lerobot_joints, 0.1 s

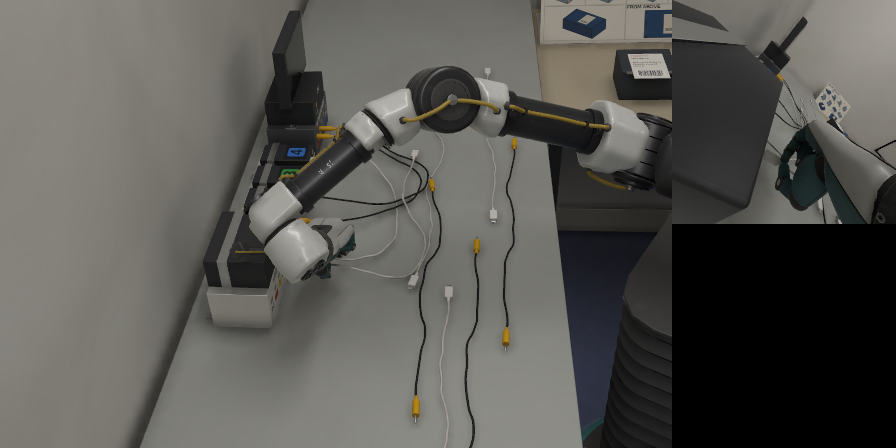R joints -39 133 59 -68 104 -48, 374 -576 893, -29 -5 -96, -86 -43 28, 0, tips 16 39 107, 19 52 110, 7 45 63, -10 43 56, -22 42 51. Torso joints 193. Base. Camera 1172 141 1815, -60 -52 -62, -60 79 -8
{"j1.pos": -39.2, "j2.pos": 133.2, "j3.pos": 59.0, "j4.pos": -68.2, "j5.pos": 104.0, "j6.pos": -48.1, "grip.pos": 0, "thumb_x.pos": 16.3, "thumb_y.pos": 39.0, "thumb_z.pos": 107.5, "index_x.pos": 18.8, "index_y.pos": 51.9, "index_z.pos": 109.6, "middle_x.pos": 6.9, "middle_y.pos": 45.1, "middle_z.pos": 62.5, "ring_x.pos": -10.4, "ring_y.pos": 43.3, "ring_z.pos": 55.5, "little_x.pos": -22.5, "little_y.pos": 41.8, "little_z.pos": 50.5, "t1.pos": 192.8, "forward.pos": 0.0, "left.pos": 0.0, "turn_left.pos": 0.0}

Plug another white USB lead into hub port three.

{"j1.pos": -39.3, "j2.pos": 133.2, "j3.pos": 59.0, "j4.pos": -68.2, "j5.pos": 104.0, "j6.pos": -48.1, "grip.pos": 1, "thumb_x.pos": 20.3, "thumb_y.pos": 56.0, "thumb_z.pos": 96.4, "index_x.pos": 22.8, "index_y.pos": 34.9, "index_z.pos": 96.6, "middle_x.pos": 6.9, "middle_y.pos": 45.1, "middle_z.pos": 62.3, "ring_x.pos": -10.7, "ring_y.pos": 43.7, "ring_z.pos": 55.9, "little_x.pos": -22.2, "little_y.pos": 41.8, "little_z.pos": 50.4, "t1.pos": 192.8, "forward.pos": -0.1, "left.pos": -0.1, "turn_left.pos": 0.0}
